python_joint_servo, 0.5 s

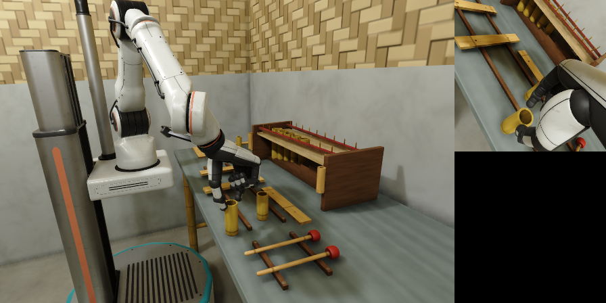R joints 75 25 104 17 80 -149, 305 -423 105, 1 0 -100, 86 51 1, 22, tips 22 36 176, 22 97 177, 8 62 104, -14 57 92, -30 56 84. Torso joints 417. Base. Camera 111 -1031 434, 28 91 -29, 95 -31 -4
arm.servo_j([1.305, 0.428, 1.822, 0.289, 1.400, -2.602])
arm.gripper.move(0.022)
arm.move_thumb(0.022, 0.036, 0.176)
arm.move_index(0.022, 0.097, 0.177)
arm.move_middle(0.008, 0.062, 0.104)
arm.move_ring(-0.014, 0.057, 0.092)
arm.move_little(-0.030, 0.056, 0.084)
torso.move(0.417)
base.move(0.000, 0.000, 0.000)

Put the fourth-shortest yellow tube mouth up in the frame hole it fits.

arm.servo_j([1.305, 0.435, 1.827, 0.297, 1.388, -2.608])
arm.move_thumb(0.021, 0.038, 0.177)
arm.move_index(0.022, 0.094, 0.178)
arm.move_middle(0.008, 0.062, 0.106)
arm.move_ring(-0.015, 0.057, 0.094)
arm.move_little(-0.030, 0.056, 0.085)
